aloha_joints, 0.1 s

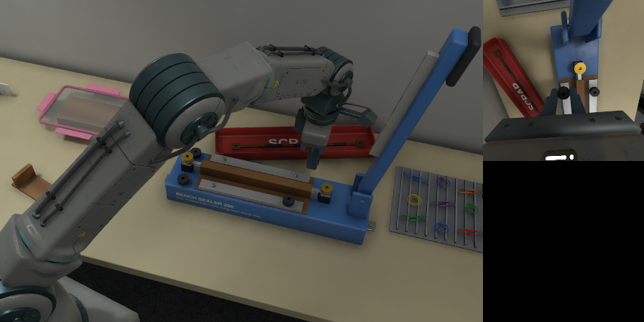R joints 40 42 20 79 -16 62 -117, 594 -276 130, 0 -1 -100, -98 -17 0, 24. Torso joints 497. Base. Camera -138 -466 951, 60 29 -75, 45 -89 2
[0.693, 0.734, 0.355, 1.374, -0.277, 1.076, -2.035, 0.21, 0.497, 0.000, 0.000, 0.000]

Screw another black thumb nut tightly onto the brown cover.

[0.746, 0.732, 0.462, 1.411, -0.357, 1.075, -2.420, 0.00, 0.497, 0.000, 0.000, 0.000]
